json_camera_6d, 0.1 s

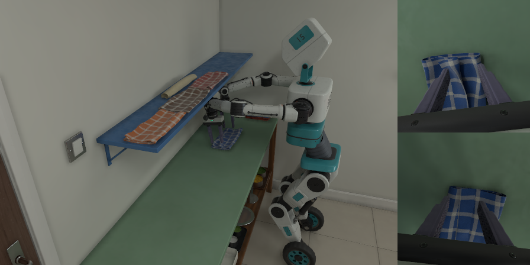R 209 -47 2237, 17 90 39, 92 0 -40, 56. L 117 54 2045, 18 91 38, -92 1 40, 56. Base. Camera 999, -4 -90 -44
{"right": {"position": [0.209, -0.047, 2.237], "rotation": [0.363, -0.428, 0.828, 0.915, -0.002, -0.402], "gripper": 0.056}, "left": {"position": [0.117, 0.054, 2.045], "rotation": [-0.359, 0.421, -0.833, -0.916, 0.013, 0.401], "gripper": 0.056}, "base": [0.000, 0.000, 0.000]}

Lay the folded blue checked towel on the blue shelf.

{"right": {"position": [0.212, -0.061, 2.230], "rotation": [0.363, -0.423, 0.830, 0.922, 0.037, -0.385], "gripper": 0.056}, "left": {"position": [0.119, 0.039, 2.037], "rotation": [-0.359, 0.422, -0.833, -0.922, -0.020, 0.387], "gripper": 0.056}, "base": [0.000, 0.000, 0.000]}
